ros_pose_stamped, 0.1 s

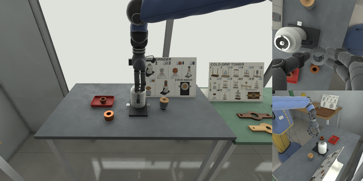R 724 -200 223, -1 1 -100, -99 15 1, 37, tips 0 -30 176, 15 29 177, -15 31 178. Base. Camera 141 -28 585, 81 -22 -54, -27 -96 0
pose: {position: {x: 0.7245, y: -0.2005, z: 0.2232}, orientation: {x: 0.652, y: -0.758, z: -0.006, w: 0.000}}
gripper: {position: 0.0368}
thumb: {thumb_x: 0.0000, thumb_y: -0.0296, thumb_z: 0.1758}
index: {index_x: 0.0152, index_y: 0.0289, index_z: 0.1775}
middle: {middle_x: -0.0152, middle_y: 0.0305, middle_z: 0.1776}
base: {forward: 0.0000, left: 0.0000, turn_left: 0.000}

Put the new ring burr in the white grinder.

pose: {position: {x: 0.7752, y: -0.2155, z: 0.2404}, orientation: {x: 0.631, y: -0.776, z: -0.007, w: 0.000}}
gripper: {position: 0.0221}
thumb: {thumb_x: 0.0000, thumb_y: -0.0169, thumb_z: 0.1719}
index: {index_x: 0.0152, index_y: 0.0198, index_z: 0.1750}
middle: {middle_x: -0.0152, middle_y: 0.0195, middle_z: 0.1747}
base: {forward: -0.0003, left: -0.0001, turn_left: 0.000}
